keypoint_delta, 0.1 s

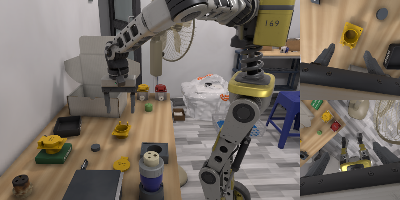R 134 14 1156, 0 100 0, 49 0 87, 110. L -105 350 733, 0 100 0, -100 0 2, 74. Base. Camera 449, 0 39 92, 100 0 0

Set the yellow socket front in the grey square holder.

R500500500 L500524488499500509497500489 B500500500
